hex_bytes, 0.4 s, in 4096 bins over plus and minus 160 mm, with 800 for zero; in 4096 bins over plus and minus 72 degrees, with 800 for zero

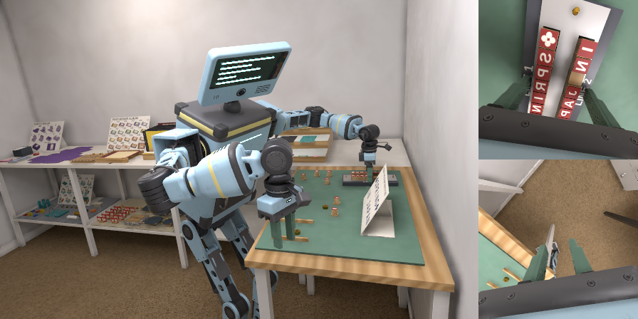R 60 420 701, 0 100 1, -74 1 -67, 36. L 549 592 1467, 0 100 -1, -29 -1 -96, 89. Base. Camera 633, -3 29 96, 99 11 0

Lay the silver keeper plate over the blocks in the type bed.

800800800800800800ACB7FF8077E58008008002E6800800800
